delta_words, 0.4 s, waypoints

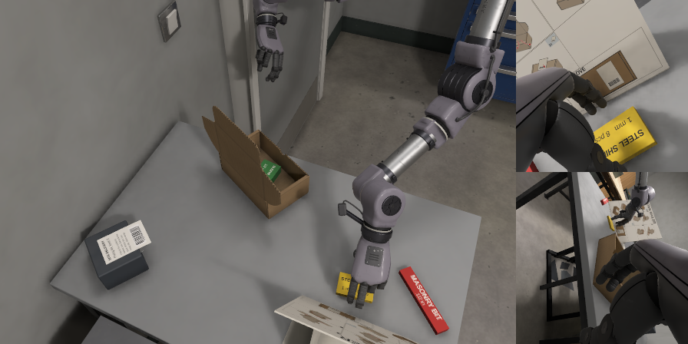R -21 896 1111, -35 87 -35, 45 -17 -88, 58, tips 15 11 124, 24 83 125, 5 83 125, -11 40 66, -27 38 60. L 182 974 438, 1 100 0, 27 0 96, 75, tips 14 -2 124, 25 -91 125, 5 -92 126, -11 -40 66, -27 -38 59. Base. Camera 1012, -4 78 62, 100 5 0

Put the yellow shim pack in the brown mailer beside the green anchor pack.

R right 0 open 1t500500500i500500500m500500500r500500500l500500500 L down 22 away 1 tipaway 0 open 1t500500500i501500500m500500500r500500500l500500500 B500500500
